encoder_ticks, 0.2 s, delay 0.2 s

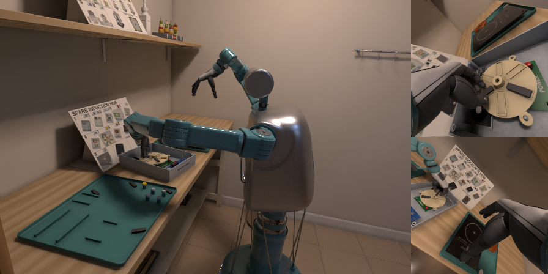R joints 153 36 -85 110 104 -98 75, 425 -121 330, 0 0 -100, 100 0 0, 96, tips 15 -12 123, 21 106 124, 4 106 125. L joints 114 28 -107 65 132 -54 -48, 645 118 51, 0 -3 -100, -33 94 -3, 18, tips 15 -30 124, 24 -63 125, 6 -63 125. Torso joints 192. Base. Camera 82 1102 529, 24 -92 -32, -96 -27 6
3793,2458,1081,3298,3232,932,2905,96,15,-12,123,21,106,124,4,106,125,3345,2371,827,2782,3549,1433,1504,18,15,-30,124,24,-63,125,6,-63,125,192,0,0,2048

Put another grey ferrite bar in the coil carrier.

3796,2456,1082,3295,3234,930,2904,96,15,-12,123,21,106,124,4,106,125,3401,2451,807,2865,3554,1421,1524,24,15,-27,124,24,-67,125,6,-66,125,191,0,0,2048
